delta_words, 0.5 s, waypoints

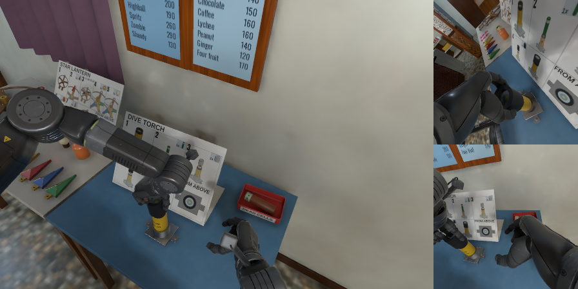R 49 587 306, -59 71 40, 56 0 83, 36, tips 15 11 124, 15 82 126, 7 43 74, -10 40 66, -21 40 59. L -138 644 433, 6 100 -3, 87 -7 -49, 51, tips 16 -13 124, 23 -79 126, 6 -79 125, -10 -43 56, -22 -42 51. Base. Camera 819, 5 67 74, 100 -7 0

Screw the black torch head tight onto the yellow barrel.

R right 0 tipaway 0t500499500i500500500m500500500l500500500 L right 4 down 7 near 1 tipaway 1 tipleft 3 close 15t502477496i499511499m500512497r500501500l500500500 B500500500
